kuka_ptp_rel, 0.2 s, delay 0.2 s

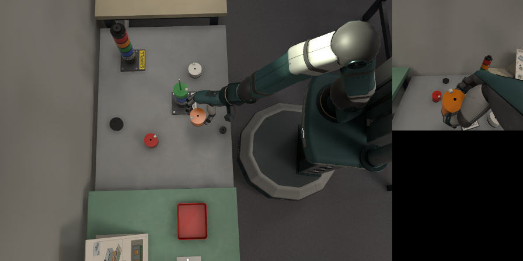R joints -6 14 141 -21 43, 515 80 271, 22 43 -87, 89 -46 0, 50, tips 15 12 124, 22 77 125, 4 77 125. Torso joints 709. Base. Camera 482 402 1478, 3 -22 -98, -99 -11 0

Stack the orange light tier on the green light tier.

PTP_REL {A1 3.73, A2 -0.65, A3 -4.47, A4 5.20, A5 0.09}
GRIP(34.7)
